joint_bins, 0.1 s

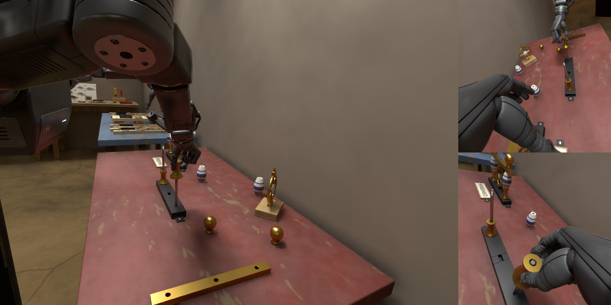R joints 110 38 -125 120 86 -23 44, 416 -14 155, -28 23 -93, 69 72 -3, 13, tips 14 26 105, 19 53 104, 4 51 100, -9 34 55, -18 32 50. L joints 46 99 -41 98 135 -80 -44, 370 423 276, -22 -20 -95, -65 76 0, 81, tips 13 10 103, 18 -89 104, 3 -90 105, -11 -90 102, -24 -88 86. Torso joints 719. Camera 336 -674 386, 33 91 -27, 94 -32 7

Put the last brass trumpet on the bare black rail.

117 128 130 125 115 128 132 0 128 128 128 128 128 128 128 128 128 128 128 128 128 128 128 128 128 128 128 128 128 128 255 128 128 128 128 128 128 128 128 128 128 128 128 128 128 128 128
